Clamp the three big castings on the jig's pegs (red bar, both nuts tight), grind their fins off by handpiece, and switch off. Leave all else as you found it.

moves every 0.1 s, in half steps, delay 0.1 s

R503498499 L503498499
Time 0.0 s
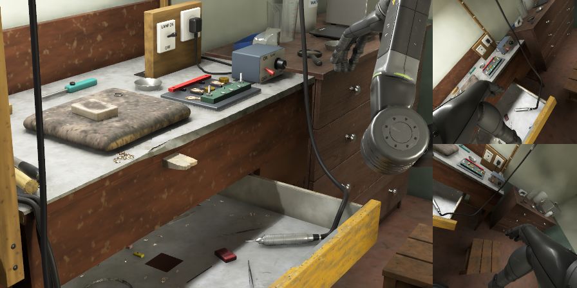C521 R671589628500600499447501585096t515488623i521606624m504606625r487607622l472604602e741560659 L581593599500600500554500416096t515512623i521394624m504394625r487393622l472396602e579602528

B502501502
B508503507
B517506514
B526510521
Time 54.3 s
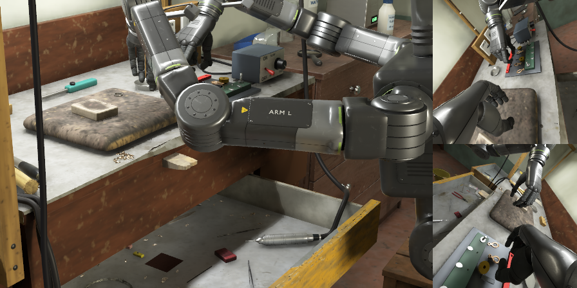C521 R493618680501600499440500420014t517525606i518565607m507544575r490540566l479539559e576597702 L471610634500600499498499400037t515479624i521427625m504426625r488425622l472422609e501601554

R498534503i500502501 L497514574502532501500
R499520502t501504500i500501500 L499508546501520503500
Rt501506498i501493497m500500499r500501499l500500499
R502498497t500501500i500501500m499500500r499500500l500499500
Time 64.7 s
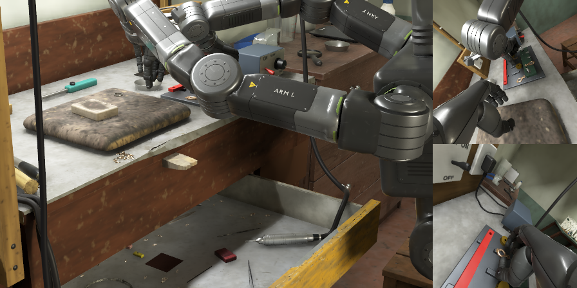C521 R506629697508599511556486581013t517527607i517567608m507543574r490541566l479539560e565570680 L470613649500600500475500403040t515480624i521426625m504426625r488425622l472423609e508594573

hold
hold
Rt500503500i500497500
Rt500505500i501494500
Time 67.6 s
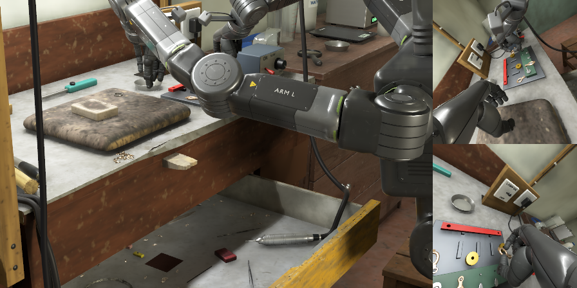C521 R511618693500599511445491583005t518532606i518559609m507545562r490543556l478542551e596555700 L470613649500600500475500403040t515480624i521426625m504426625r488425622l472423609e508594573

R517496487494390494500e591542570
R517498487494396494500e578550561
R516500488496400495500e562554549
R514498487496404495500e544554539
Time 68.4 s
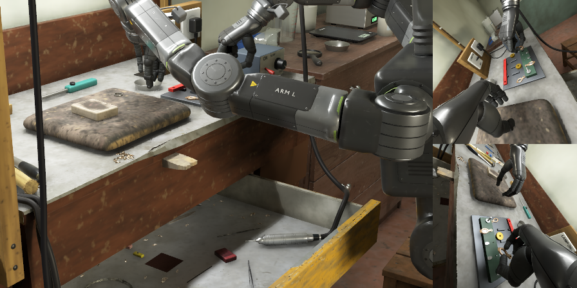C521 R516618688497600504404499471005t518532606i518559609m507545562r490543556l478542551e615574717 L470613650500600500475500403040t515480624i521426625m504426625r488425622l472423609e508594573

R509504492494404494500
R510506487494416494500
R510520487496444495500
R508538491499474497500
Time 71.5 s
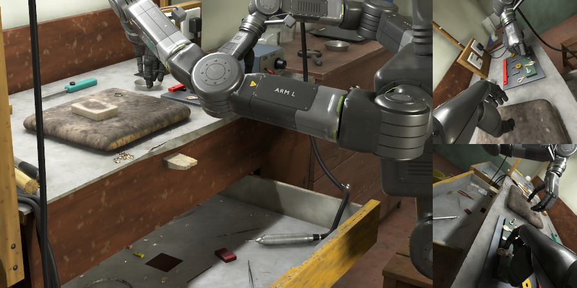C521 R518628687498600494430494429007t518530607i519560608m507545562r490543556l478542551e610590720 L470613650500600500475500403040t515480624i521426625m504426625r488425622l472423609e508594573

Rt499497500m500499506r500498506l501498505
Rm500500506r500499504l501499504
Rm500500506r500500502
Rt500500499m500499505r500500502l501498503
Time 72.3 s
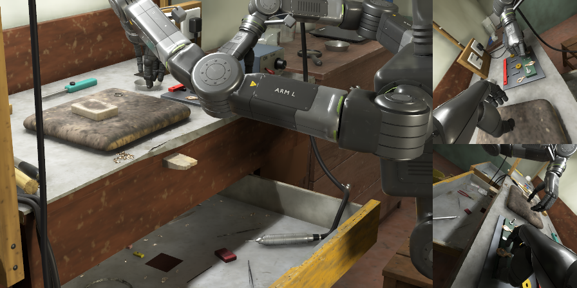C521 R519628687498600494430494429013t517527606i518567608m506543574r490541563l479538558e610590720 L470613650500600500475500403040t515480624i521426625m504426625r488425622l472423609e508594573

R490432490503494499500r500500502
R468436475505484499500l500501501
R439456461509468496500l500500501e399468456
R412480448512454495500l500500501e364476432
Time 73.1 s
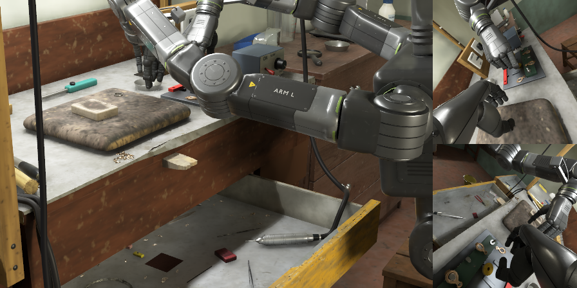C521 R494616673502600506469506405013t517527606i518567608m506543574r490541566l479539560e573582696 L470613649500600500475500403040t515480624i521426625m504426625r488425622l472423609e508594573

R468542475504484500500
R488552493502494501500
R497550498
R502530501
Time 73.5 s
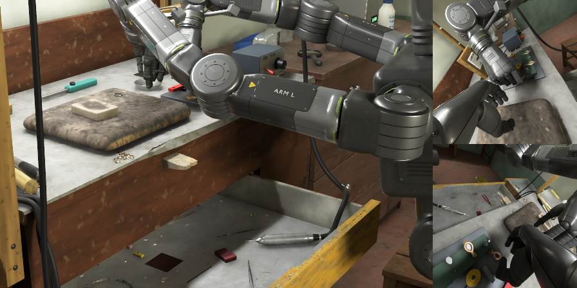C521 R490624670502600508477508403013t517527606i518567608m506543574r490541566l479539560e567585690 L470613649500600500475500403040t515480624i521426625m504426625r488425622l472423609e508594573

hold
hold
hold
hold
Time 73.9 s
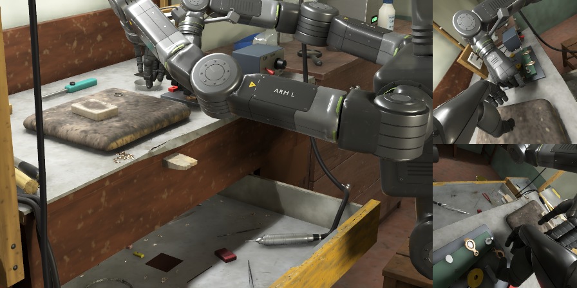C521 R490627670502600508476508403013t517527606i518567608m506543574r490541566l479539560e567588691 L470613649500600500475500403040t515480624i521426625m504426625r488425622l472423609e508594573

hold
R504498500
hold
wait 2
R502510497502508501500
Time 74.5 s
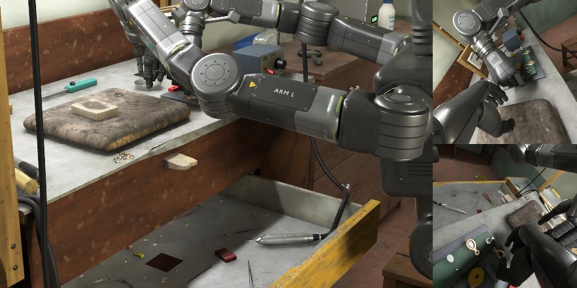C521 R490627671502600508476508403013t517527606i518567608m506543574r490541566l479539560e567588691 L470613649500600500475500403040t515480624i521426625m504426625r488425622l472423609e508594573

R502520497502514501500
R504526498e507506511
R503520499500504500500
R502510497
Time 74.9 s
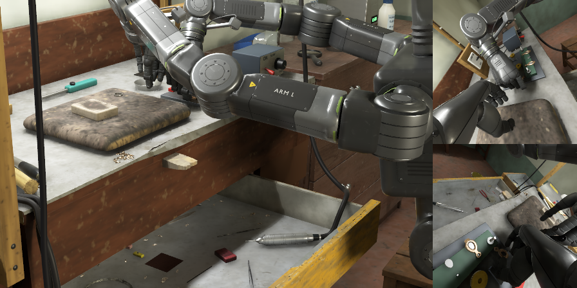C521 R490631670502600508470509405013t517527606i518567608m506543574r490541566l479539560e569589694 L470613650500600500475500403040t515480624i521426625m504426625r488425622l472423609e508594573

R502504497
hold
Ri499501500
R503500499
Rt500505501i500496501
Rt500505500
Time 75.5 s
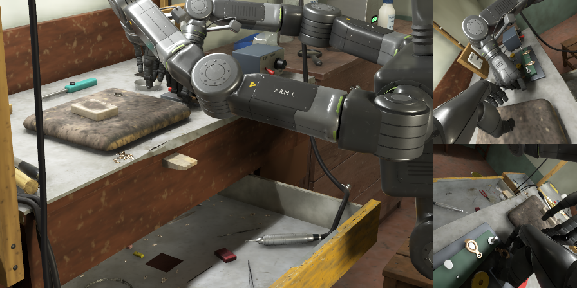C521 R490632670502600508470508405013t517527606i517566607m506543574r490541566l479539560e569589694 L470613649500600500475500403040t515480624i521426625m504426625r488425622l472423609e508594573

Ri500496501
Rt500502500i500495501
Rt500502500
Rt500501500i500498500
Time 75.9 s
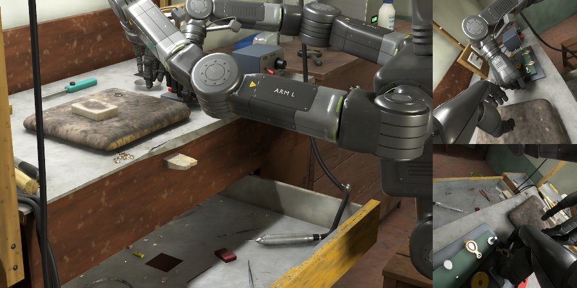C521 R490632670502600508470508405005t517532607i518561608m506543574r490541566l479539560e569589694 L470613649500600500475500403040t515480624i521426625m504426625r488425622l472423609e508594573

Rt501500499i501499499
Rt501503497i501496497m500500497r500500497l501500498
hold
Rt500505498i500495499m500500497r500500497l501500497
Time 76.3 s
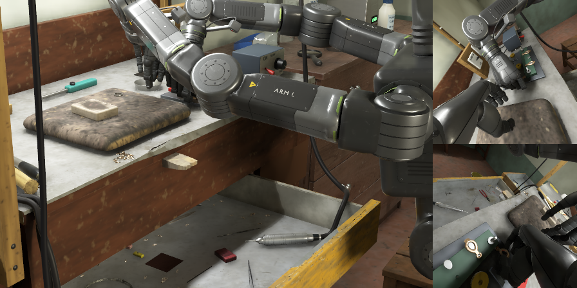C521 R490632670502600508470508405005t518532606i519560607m506543572r490541564l479539558e569589694 L470613649500600500475500403040t515480624i521426625m504426625r488425622l472423609e508594573

Rm500500497r500500497l501500497
Rm500500497
Ri501495498m500500497r500500497l500500498
R503496499m500500497l500500498
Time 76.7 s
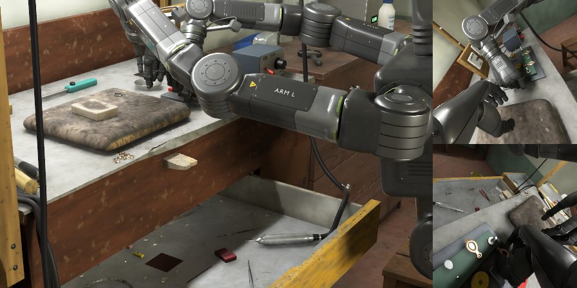C521 R490632670502600508470508405005t518532607i518560608m507543569r490541561l479539555e569589694 L470613649500600500475500403040t515480624i521426625m504426625r488425622l472423609e508594573

R502488501m500500497r500501497l500500498
R502476501
R501456498m500500497r500501498l500501498
R504442498500502500500
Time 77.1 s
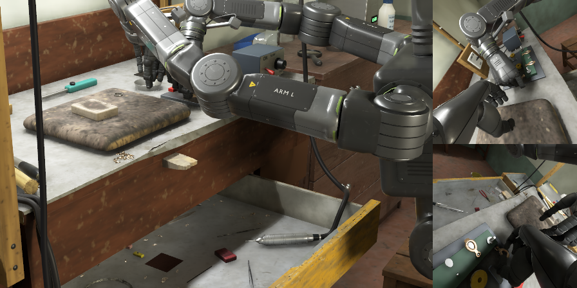C521 R490629671503600508470509405005t518532607i518560608m507543565r490541558l479539553e569588694 L470613650500600500475500403040t515480624i521426625m504426625r488425622l472423609e508594573

R507442500500512500500
R514454503502526501500m500501499r499501499l500501499
R518472505503556502500e550472545
R519486506502584504500e571464557
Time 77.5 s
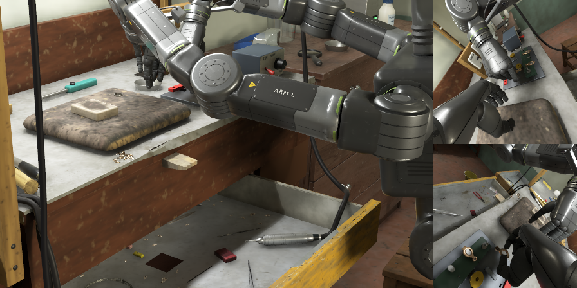C521 R492619671503600509459509409005t518532607i518560608m507544563r490542556l478540551e571583694 L470613649500600500475500403040t515480624i521426625m504426625r488425622l472423609e508594573

R524494507501600505500e576458553
R527496506501604505500e574448535
R528496504501602505500
R525498505500602504500
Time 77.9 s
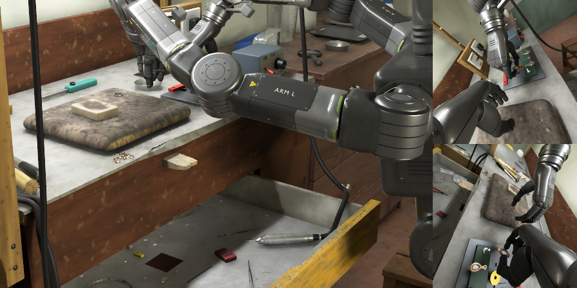C521 R497619673507600507408509463005t518532607i518560608m507544563r490542556l478541551e589571705 L470613650500600500475500403040t515480624i521426625m504426625r488425622l472423609e507594573

R522496506501602505500
R525498505501602505500e510438471
R527496506501602505500e496438459
R527496506501604505500e483444449
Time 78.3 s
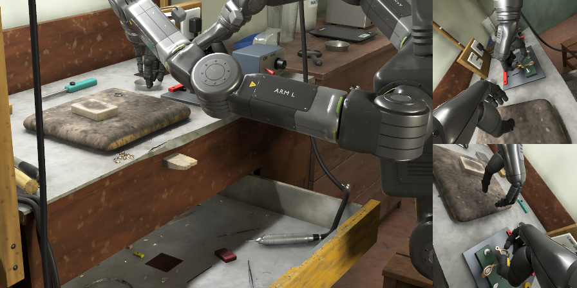C521 R501619674507600503403506522005t518532607i518560608m507544563r490542556l478541551e592562702 L470613650500600500475500403040t515480624i521426625m504426625r488425622l472423609e508594573

R527498506502606504500e470456444
R526498508502606504500e463464440
R526496508502606504500e455474438
R527496506502606504500e452484438
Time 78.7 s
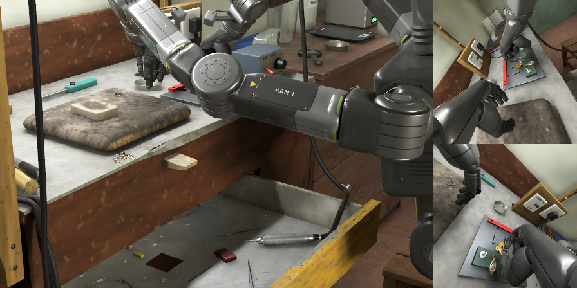C521 R506618676505600500441503580005t518532607i518560608m507544563r490542556l478541551e589553692 L470613649500600500475500403040t515480624i521426625m504426625r488425622l472423609e508594573

R528498504503606502500e449496443
R528498504503606502500e447518460
R526498503501606503500e447532472
R523502504501604503500e452534475
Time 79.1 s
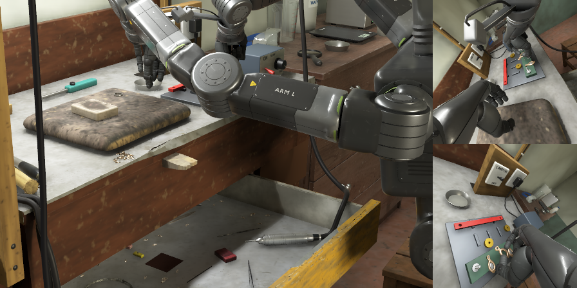C521 R511618677501600500508500600005t518532607i518560608m507544563r490542556l478541551e580551682 L470613649500600500475500403040t515480624i521426625m504426625r488425622l472423609e508593573

R521506503501590503500
R520510502500570500500
R516524500500542500500
R512538500500518500500
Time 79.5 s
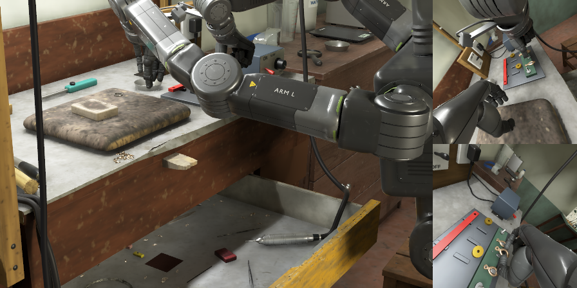C521 R514621679500600500562500578005t518532607i518560608m507544563r490542556l478541551e573557679 L470613649500600500475500403040t515480624i521426625m504426625r488425622l472423609e508594573

R505532499
hold
R503500499
hold
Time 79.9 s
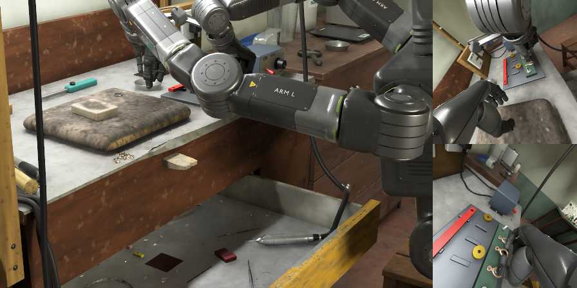C521 R515625679499600500564500577005t518532607i518560608m507544563r490542556l478541551e572559680 L470613649500600500475500403040t515480624i521426625m504426625r488425622l472423609e508594573

hold
R503500499492494498500
R503504499486488497500
R504506500487490499500
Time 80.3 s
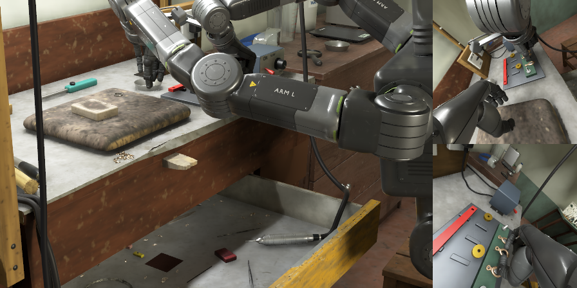C521 R515625679500600497562502579005t518532607i518560608m507544563r490542556l478541551e572559680 L470613649500600500475500403040t515480624i521426625m504426625r488425622l472423609e508594573

R503508499493496500500
R503508499
R501506498
hold
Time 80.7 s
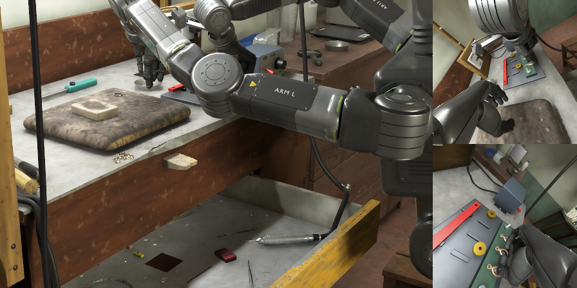C521 R515627678501600492559506580005t518532607i518560608m507544563r490542556l478541551e573560683 L470613649500600500475500403040t515480624i521426625m504426625r488425622l472423609e508594573

hold
R503498499
hold
Rt499504497m500501500r500501499l500501500
Rt499502499i500497499 Lt500495500i500504500m500505500r500505500l500504500
Rt501500500i500499500m500499500r500499500l500499500
Rt500499500i500501500m500499500r500499501l500499500 Lt500495500i500504500m500505500r500505500l500505500
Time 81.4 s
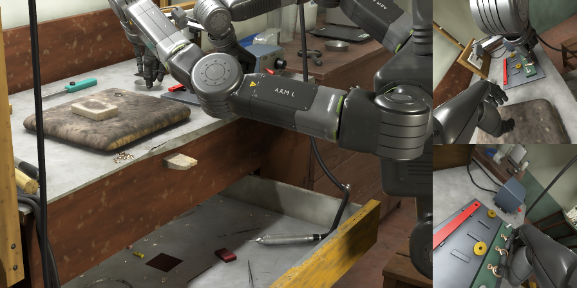C521 R515628678501600492559506580006t518532607i518560608m507545563r490543556l478542551e573561683 L470613649500600500475500403038t515480624i521427625m504427625r488426622l472424609e508594573

Rt500498500i500502500 Lt501500500i500499500m499500500r500503500l500504500
Rt500497500i500503500 Lt501492498i500504499m500502499
Rt500496500i500504500 Lt500499500i500502500m500502500
Ri500505500m500499505r500500502l501500503 Lt500495499i500503500
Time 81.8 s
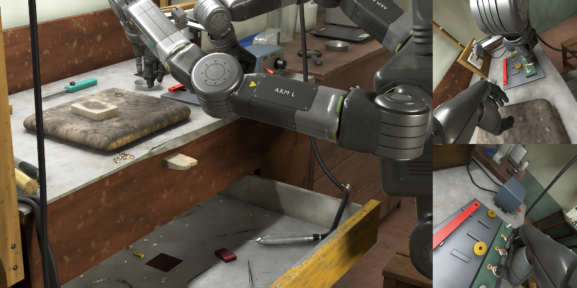C521 R515628678501600492559506580008t518530607i518562608m507544563r490542557l478541551e573561683 L470613649500600500475500403029t515474624i521430625m504431625r488432622l472430609e508594573

Ri499504500m500498507r500499506l501499503 Lt501486496i500507498m500504499
Ri499503500m500499507r500500505l501499506 Lt500499500i500501500m500501500
Rt499500500m500501506r500500502 Lt499506502m500499501
Rm500501504r500500502 Lm500498501
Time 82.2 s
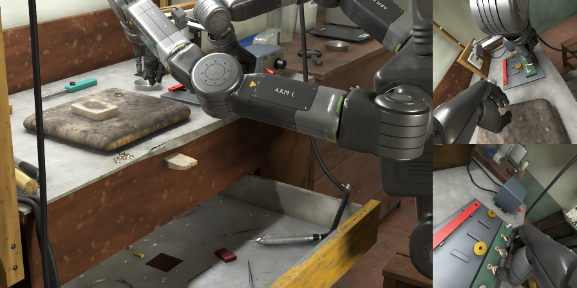C521 R515628678501600492559506580012t518527607i517566608m507542569r490541561l478540555e573561683 L470613649500600500475500403014t516464622i521436624m504435624r488432622l472430609e508594573

Rm500501503r500500502l500500502 Lt500505501
R503482499
R503450499r500500502l500500502e504482489
R502432504500490500500l501500501e513472489
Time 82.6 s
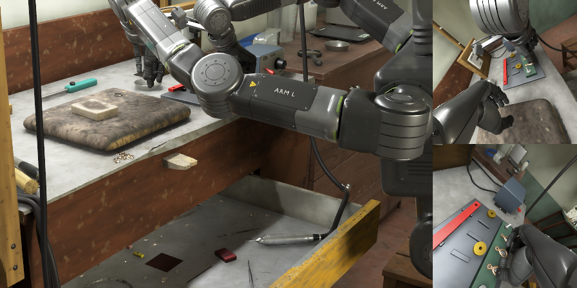C521 R515627678501600492559506580013t517527607i517567608m507544574r490541564l478539558e573560683 L470613649500600500475500403026t515474624i521433625m504433625r488432622l472430609e508594573

R505436512500476500500i500499500e523470499
R507456525499450502500r500499501e537472519
R508474530501422503500
R510488535501402503500r500499501
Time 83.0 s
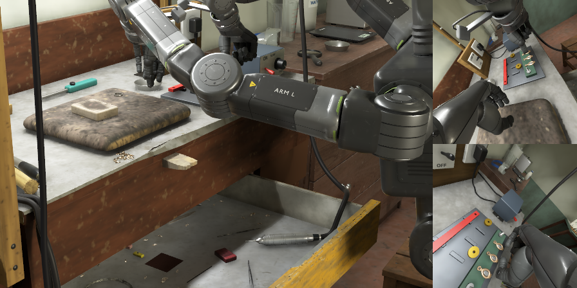C521 R516615681502600492545506589013t517527607i517567608m507544574r490541565l479539559e578554683 L470613649500600500475500403026t515474624i521433625m504433625r488432622l472430609e508593573

R509490537500394504500
R509492540500392504500e592510578 L510496515500486500500
R511490541500392504500e597520576 L523498545500462500500
R511492541500392504500e597536576 L535498573500440500500
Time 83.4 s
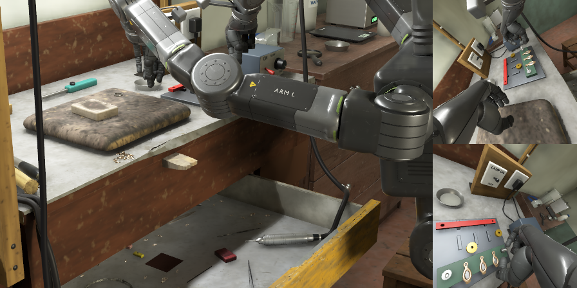C521 R517614689504600494477507597013t517527607i517567608m507544574r490540566l479539559e594553697 L470613650500600500478500402026t515474624i521433625m504433625r488432622l472430609e508594573

R511492541500392504500e594554574 L540498587500428500500
R511494541500396504500e583562564 L539498589502426501500
R509494540500400504500e570564551 L538498586502428501500
R509492537500402504500e552562541 L536496583502430501500e539462557
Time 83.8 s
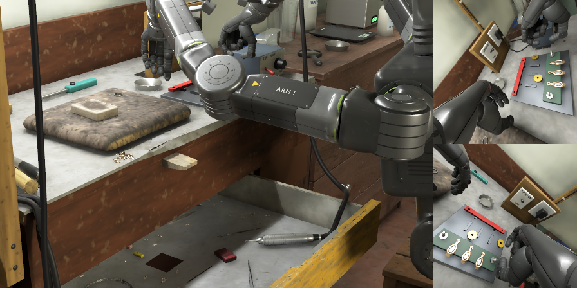C521 R519612698504600498413505550013t517527607i517567608m507544574r490540566l479539559e616565713 L478613669500600499529499404026t515474624i521433625m504433625r488432622l472430609e511595581

R508492534500404504500e531564534 L536496578502432501500e551442568
R508490534500406504500e508574530 L532498573502434501500e568438578
R508492534500408504500e488570521 L531502563500436500500e588452585
R507496532500416504500 L521508551500444500500e597474588
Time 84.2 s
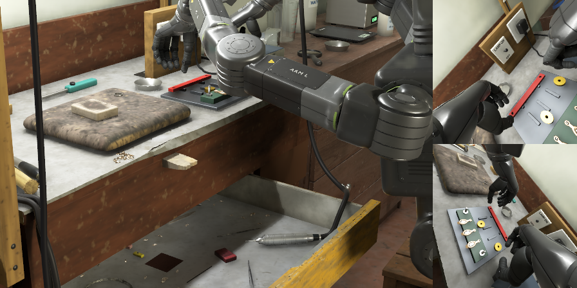C521 R520611705502600500400502495013t517527607i517567608m507544574r490540566l479539559e619575718 L483613683500600499564500423026t515474624i521433625m504433625r488432622l472430609e519586591

R503494518500446504500 L517522535502464501500e570500563
R502496504 L511536520
L506530506
R501498494501500498500
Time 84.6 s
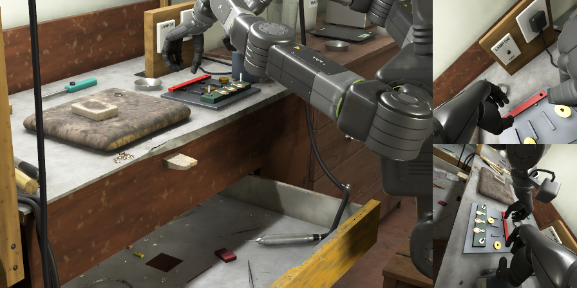C521 R521611710500600499410499457013t517527607i517567608m507544574r490540566l479539559e617581719 L487618692500600500582500443026t515474624i521433625m504433625r488432622l472430609e532584603

hold
hold
hold
hold
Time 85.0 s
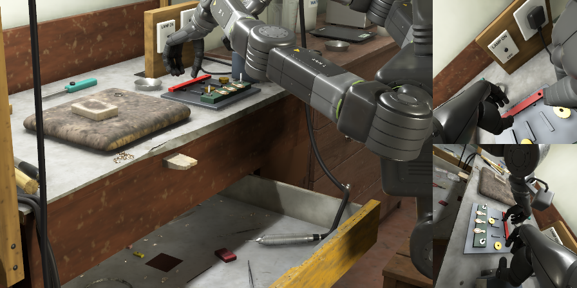C521 R521611709500600500410500457013t517527607i517567608m507544574r490540566l479539559e616581719 L487620692500600500582500443026t515474624i521433625m504433625r488432622l472430609e532585604

hold
L502496492
hold
hold
hold
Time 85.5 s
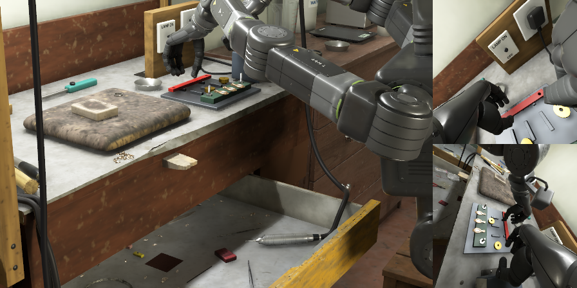C521 R521611709500600500410500457013t517527607i517567608m507544574r490540566l479539559e616581719 L487620692500600500582500443026t515474624i521433625m504433625r488432622l472430609e532585603

L500514496500498500500
L499528495
L499536495
L501530494
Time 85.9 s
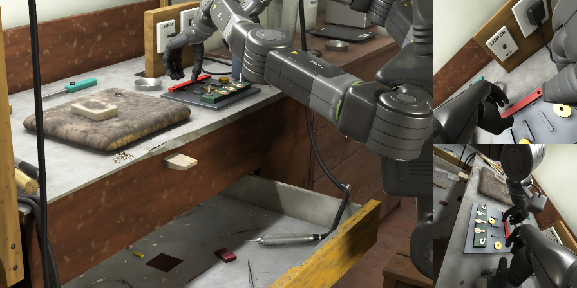C521 R521611710500600500410500457013t517527607i517567608m507544574r490540566l479539559e616581719 L487624692500600500582500443026t515474624i521433625m504433625r488432622l472430609e530588602

L501516494
hold
hold
hold
Lt500495500i500504500m500505500r500505500l500505500
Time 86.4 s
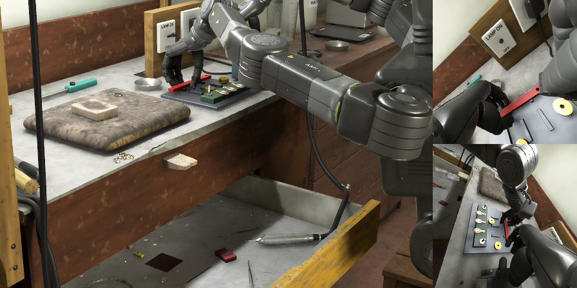C521 R521611709500600500410500457013t517527607i517567608m507544574r490540566l479539559e616581719 L486627692500600500582500443026t515474624i521433625m504433625r488432622l472430609e529589602

hold
Lt500495500i500504500m500505500r500505500l500506500
Lt500496500i500504500m500506499r500505500l500506500
Lt500496500i500504500m500506499r500505500l501506500
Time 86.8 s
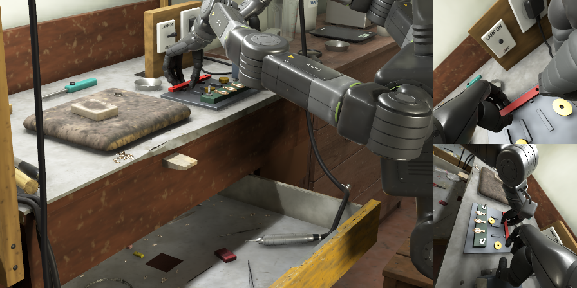C521 R521611710500600500410500457013t517527607i517567608m507544574r490540566l479539559e616581719 L487626692500600500582500443015t515468624i521438625m504439625r488438622l472437609e529589602

Lt500498500i500504500m500503500r500505500l501506500
Lt500501500i500502500m500499500r500506500l500506500
Lt501490497i500503499m500502499r500502499l500502500
Lt501480493i500507497m500504498r500503499
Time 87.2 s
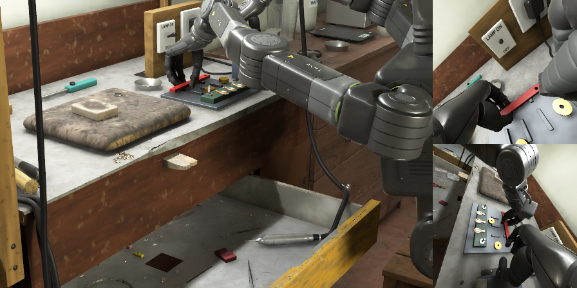C521 R521611710500600500410500457013t517527607i517567608m507544574r490540566l479539559e616581719 L487626692500600500582500443014t515470625i521440625m504440625r487443622l472444610e529589602

Lt502474490i499511496m500506498r500503499
Lt501484495i499509497m500504499r500502499
Lt500485495r501503499
L502484497t500483494i500511496m500505498
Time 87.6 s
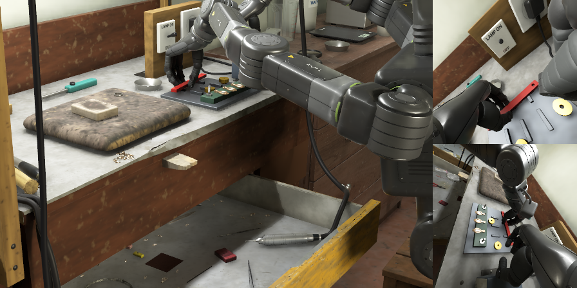C521 R521611710500600500410500457013t517527607i517567608m507544574r490540566l479539559e616581719 L487626692500600500582500443011t516466624i520439625m504441625r487443622l473443609e529589602

L503466495t500480493i500513496
L503446495t500483494i500511496
L508442493t499485495i500510496m501504498r500502499
L522458485500502500500
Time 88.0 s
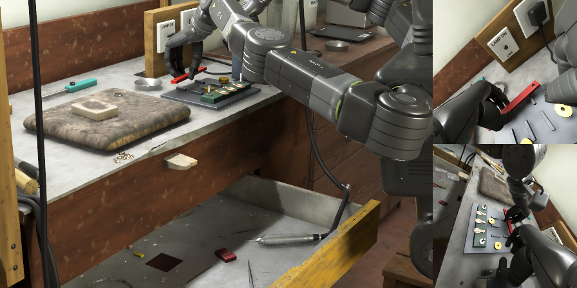C521 R521611709500600500410500457013t517527607i517567608m507544574r490540566l479539559e616581719 L487618691500600500582500443011t516466624i521439625m504441625r488443622l473443610e532585603

L538478473501504498500
L546492464501506498500t499483494e445488443
L557496457503508499500t500481493i499511496e446480437
L570500450501510498500t500479492i499512496m500505498r500503499e454476439
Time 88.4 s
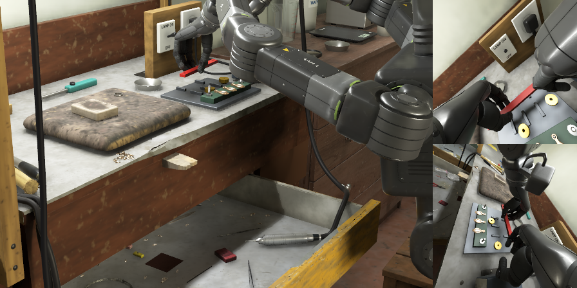C521 R521611709500600500410500457013t517527607i517567608m507544574r490540566l479539559e616581719 L494616687500600500581500441011t516466624i521440625m504441625r487443622l473443610e525583596

L578502448501510498500t500478492i499513496e462482446
L573502452501508498500m500506498e471490454
L548500468501506498500i499513495e483496469
L522498482
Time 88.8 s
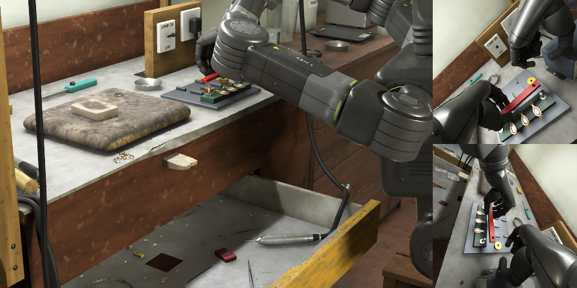C521 R521611709500600500410500457013t517527607i517567608m507544574r490540566l479539559e616581719 L508616678500600501577501436010t516466624i521439625m504441625r487443622l473443610e516579584

Lt499481493i499512496m500505498r501503499
Lt499485495i500509497m500504498r501502499
hold
Lt498485495
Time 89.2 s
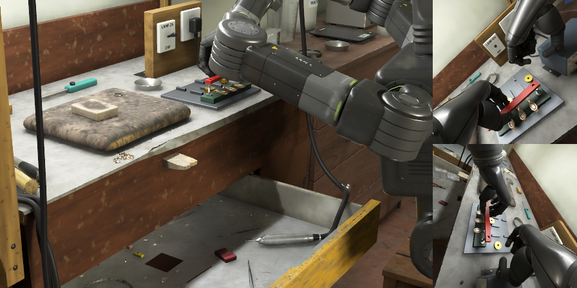C521 R521611710500600500410500457013t517527607i517567608m507544574r490540566l479539559e616581719 L509617677501600501577500436011t516466624i521439625m504441625r488443622l473443610e515579582

hold
L500496500
hold
hold
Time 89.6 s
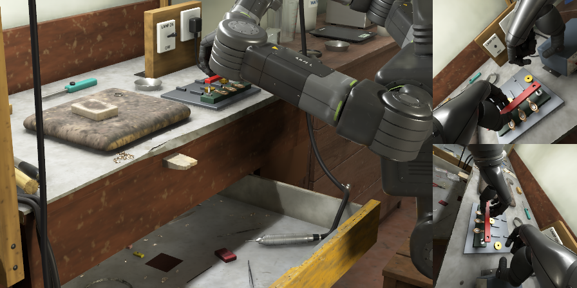C521 R521611709500600500410500457013t517527607i517567608m507544574r490540566l479539559e616581719 L509616678501600501576500436011t515466624i521439625m504441625r488443622l473443610e516579583

hold
L503502495502504501500
L502508492502506501500
L501508494
L500506496
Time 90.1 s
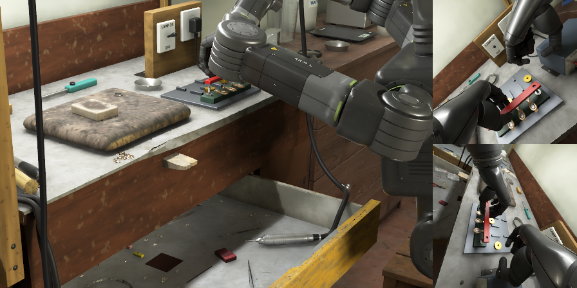C521 R521611710500600500410500457013t517527607i517567608m507544574r490540566l479539559e616581719 L509617677500600502575501434011t515466624i521439625m504441625r488443622l473443610e515579582

L504508498
L504510498
L502512497
L500516496
